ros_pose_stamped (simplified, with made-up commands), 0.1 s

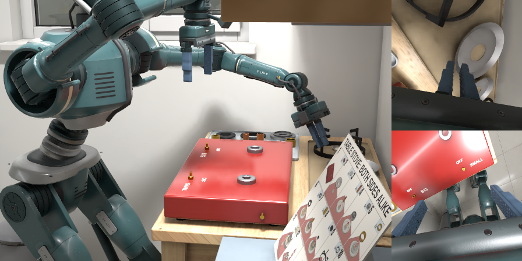R 352 26 350, 0 0 -100, 0 -100 0, 110. L 569 474 73, 48 -14 -87, 84 -23 50, 12. Base. Camera 986 -1323 602, -42 87 -26, 90 43 -1
right_pose: {position: {x: 0.3517, y: 0.0263, z: 0.3497}, orientation: {x: -1.000, y: 0.000, z: 0.000, w: 0.000}}
right_gripper: {position: 0.1100}
left_pose: {position: {x: 0.5689, y: 0.4740, z: 0.0730}, orientation: {x: 0.771, y: 0.583, z: 0.153, w: 0.205}}
left_gripper: {position: 0.0120}
base: {forward: 0.0000, left: 0.0000, turn_left: 0.000}

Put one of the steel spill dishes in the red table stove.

right_pose: {position: {x: 0.3516, y: 0.0263, z: 0.3497}, orientation: {x: -1.000, y: 0.000, z: 0.000, w: 0.001}}
left_pose: {position: {x: 0.5718, y: 0.4744, z: 0.0729}, orientation: {x: 0.771, y: 0.583, z: 0.154, w: 0.205}}
left_gripper: {position: 0.0125}
base: {forward: -0.0002, left: 0.0000, turn_left: 0.000}
